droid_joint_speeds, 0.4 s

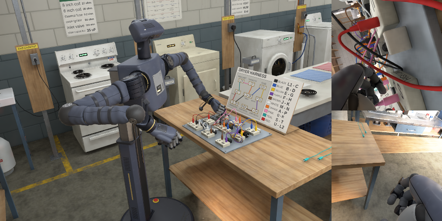R joints 99 121 -95 122 112 -60 -7, 319 -430 273, -6 34 -94, 98 17 0, 13, tips 17 27 107, 17 67 108, 7 43 74, -10 40 66, -21 40 59. L joints 25 86 -85 92 -129 -41 121, 423 460 39, 88 13 -46, -15 99 1, 14, tips 17 -27 107, 17 -68 108, 6 -44 73, -10 -41 64, -21 -39 58. Torso joints 820. Base. Camera 701 -1415 865, -34 86 -38, 94 33 -8

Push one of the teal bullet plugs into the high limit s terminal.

[0.00, 0.00, 0.00, 0.00, 0.00, 0.00, -0.01, 0.86, 0.000, 0.000, 0.000, 0.000, 0.000, 0.000, 0.000, 0.000, 0.000, 0.000, 0.000, 0.000, 0.000, 0.000, 0.000, -0.02, 0.30, 0.02, 0.34, 0.07, 0.03, -0.05, 0.85, 0.000, 0.000, 0.000, 0.000, 0.000, 0.000, 0.000, 0.000, 0.000, 0.000, 0.000, 0.002, 0.000, 0.000, 0.000, 0.000, 0.000, 0.000, 0.000]
